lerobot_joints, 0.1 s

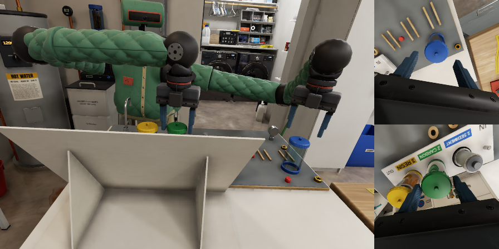R joints 105 -9 -88 78 -76 92 -96, 641 386 1062, 0 0 -100, -8 100 0, 67. L joints -28 82 55 105 89 -117 -16, 523 756 1068, 0 0 -100, 42 91 0, 74. Torso joints 558. Base. Camera 1135 521 1314, -88 -19 -43, -24 97 6
{"right_j1.pos": 104.8, "right_j2.pos": -9.2, "right_j3.pos": -87.7, "right_j4.pos": 78.4, "right_j5.pos": -76.2, "right_j6.pos": 92.4, "right_j7.pos": -96.3, "right_grip.pos": 61, "left_j1.pos": -28.1, "left_j2.pos": 82.1, "left_j3.pos": 54.6, "left_j4.pos": 104.7, "left_j5.pos": 89.3, "left_j6.pos": -116.6, "left_j7.pos": -15.7, "left_grip.pos": 68, "t1.pos": 558.0, "forward.pos": 0.0, "left.pos": 0.0, "turn_left.pos": 0.0}

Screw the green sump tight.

{"right_j1.pos": 104.8, "right_j2.pos": -9.2, "right_j3.pos": -87.8, "right_j4.pos": 78.5, "right_j5.pos": -76.1, "right_j6.pos": 92.4, "right_j7.pos": -96.3, "right_grip.pos": 24, "left_j1.pos": -28.1, "left_j2.pos": 82.1, "left_j3.pos": 54.6, "left_j4.pos": 104.7, "left_j5.pos": 89.3, "left_j6.pos": -116.6, "left_j7.pos": -15.7, "left_grip.pos": 68, "t1.pos": 558.1, "forward.pos": -0.1, "left.pos": 0.0, "turn_left.pos": 0.0}
